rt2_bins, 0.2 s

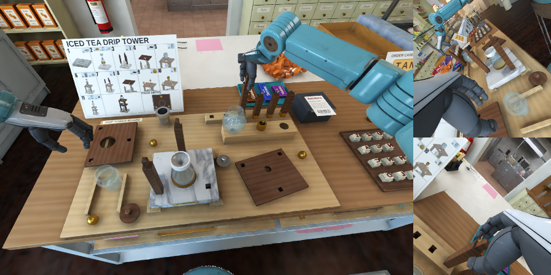R 690 -201 949, 0 0 -100, 100 3 0, 39, tips 15 20 124, 24 74 126, 7 73 125. L 469 303 944, 0 0 -100, -27 96 0, 39, tips 15 -20 124, 24 -74 125, 6 -74 126. Base. Camera 158 -7 1321, 63 -6 -78, -10 -100 0

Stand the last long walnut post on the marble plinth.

0 128 128 126 128 128 127 152 128 128 128 128 128 128 128 128 128 128 128 128 128 128 128 151 128 128 128 128 128 128 128 128 128 128 128 128
